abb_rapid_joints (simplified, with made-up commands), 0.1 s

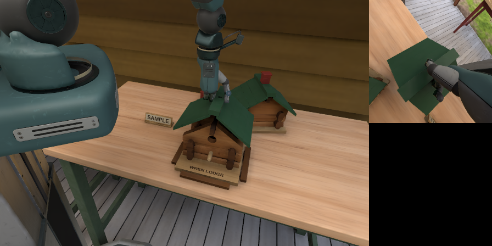R joints -21 34 123 23 139, 453 166 1029, 28 53 -80, -38 -71 -60, 0, tips 66 89 72, 23 50 73, 6 34 82. Torso joints 834. Base. Camera 132 -428 1375, 30 76 -57, 93 -35 2
MoveAbsJ [-21.5,34.3,123.2,22.8,139.5], v10, fine, tool0;
g_MoveTo 0.0;
Set_thumb [65.8,88.6,72.0];
Set_index [22.7,49.7,72.6];
Set_middle [5.7,33.5,82.3];
Set_torso [834.3];
Set_base [0.0,0.0,0.0];

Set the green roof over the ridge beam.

MoveAbsJ [-21.4,35.1,123.1,22.1,139.4], v40, fine, tool0;
Set_thumb [49.4,92.8,70.3];
Set_index [22.3,49.8,73.4];
Set_middle [5.7,33.6,82.4];
